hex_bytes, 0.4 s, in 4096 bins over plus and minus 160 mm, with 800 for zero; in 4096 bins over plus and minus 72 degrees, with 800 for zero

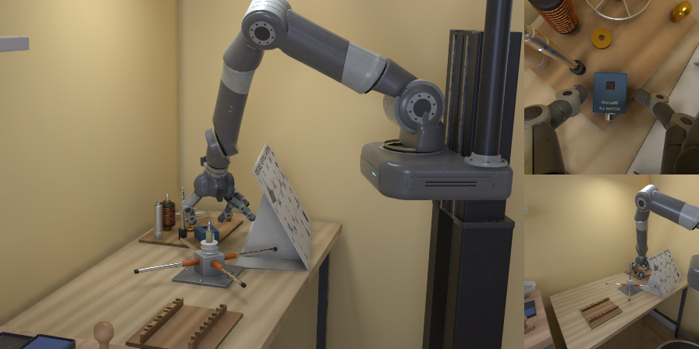R -146 579 1969, -17 88 44, 93 -1 37, 63, tips 0 -44 175, 30 125 157, 0 42 178, -30 125 157. Base. Camera 656, 0 22 98, 100 -2 0

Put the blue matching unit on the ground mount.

7D280884C800800800947800800800800800800800800800800800800800800800
